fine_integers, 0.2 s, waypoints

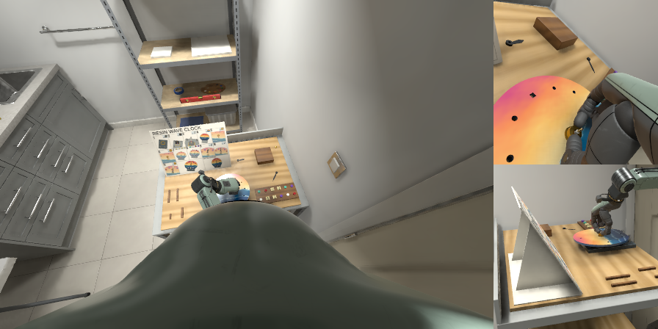R 489 75 60, 0 -1 -100, 35 -93 1, 7, tips 23 37 128, 24 72 131, 8 54 75, -13 52 68. Base. Camera 99 -3 968, 53 -2 -85, -4 -100 0
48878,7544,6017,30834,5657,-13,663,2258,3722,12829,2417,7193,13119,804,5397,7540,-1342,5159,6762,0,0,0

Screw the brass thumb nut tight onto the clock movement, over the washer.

48782,7544,5990,30827,5764,-34,668,2259,3622,12828,2418,7298,13119,806,5400,7530,-1341,5168,6765,-3,0,3
